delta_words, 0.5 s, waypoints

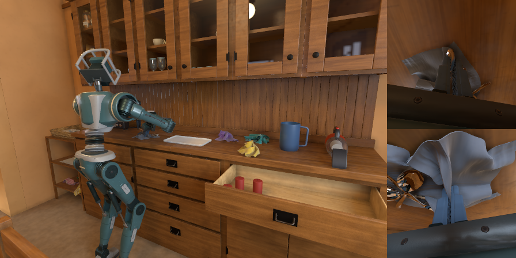R -418 393 1759, -39 84 38, -70 1 -72, 2. L -498 341 1855, 1 100 -3, 77 1 64, 6. Base. Camera 599, -1 20 98, 100 3 0

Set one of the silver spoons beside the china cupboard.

R right 0 tipaway 0 close 2 L left 7 down 9 away 7 close 6 B500500500
